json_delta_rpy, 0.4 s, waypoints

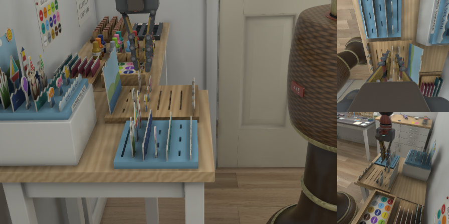R 630 16 942, -1 1 -100, 95 -31 -1, 13. Camera 808 943 1261, -22 -87 -43, -96 26 -4

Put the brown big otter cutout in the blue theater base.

{"arm": {"position": {"x": -13.7, "y": -120.4, "z": -14.9}, "rotation": {"roll": -0.4, "pitch": 0.1, "yaw": 0.0}}}
